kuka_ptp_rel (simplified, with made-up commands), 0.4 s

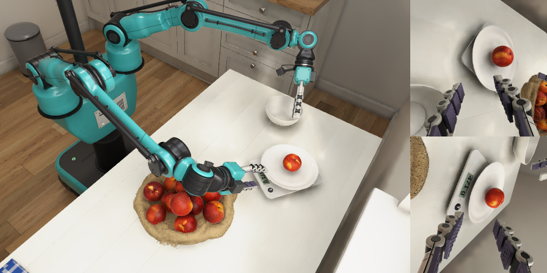R joints 6 68 104 55 76 4, 855 -54 119, 31 77 -55, 13 54 83, 50. L joints 18 68 93 41 83 0, 830 268 135, 31 -58 -75, 24 -72 65, 50. Torso joints 25. Camera 1052 -632 945, -38 55 -74, 80 60 3

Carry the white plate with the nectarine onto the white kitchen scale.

END
